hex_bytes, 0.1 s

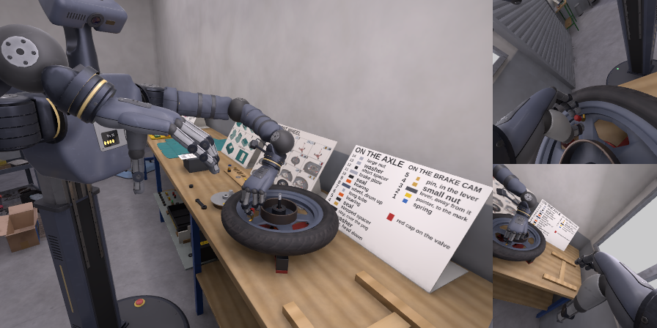R -107 155 383, 25 97 7, 93 -26 27, 96, tips 15 -11 124, 21 103 125, 4 105 126, -13 105 122, -28 103 103. L 28 400 717, 0 100 1, 71 -1 70, 18, tips 15 -30 125, 24 -63 125, 7 -64 126, -10 -40 66, -22 -39 59. Base. Camera 523, 1 34 94, 100 -2 0

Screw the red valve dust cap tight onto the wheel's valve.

8008008008008008000008008008008008008008008008008008008008008008008008008007FD8045C6CEB800800800800800800800800800800800800800800800800800800
